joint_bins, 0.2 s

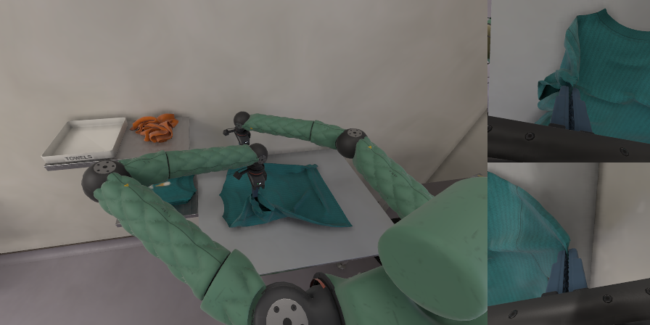R joints 93 -4 -100 54 -93 76 -46, 960 239 176, 21 0 -98, 94 27 20, 3. L joints 107 53 -112 125 99 -80 -14, 603 214 198, -11 0 -99, 99 13 -11, 3. Torso joints 697. Base. Camera -29 343 966, 73 -9 -67, -11 -99 2

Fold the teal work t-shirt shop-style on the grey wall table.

128 128 128 128 128 128 128 0 123 124 127 116 126 131 129 2 128 128 128 128
